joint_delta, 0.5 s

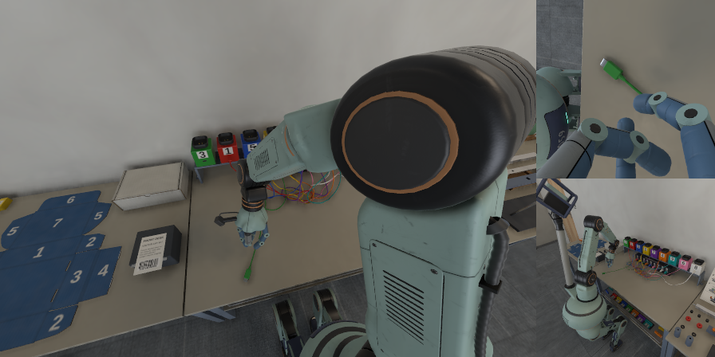R joints -22 14 117 16 56 36, 276 195 87, -37 17 -91, 83 -39 -41, 26, tips 0 28 102, 15 9 146, -15 9 146. Torso joints 146. Base. Camera 60 191 644, 64 -16 -75, -24 -97 0

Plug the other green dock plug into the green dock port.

R494515564544410506500t500500500i501500499m499500500
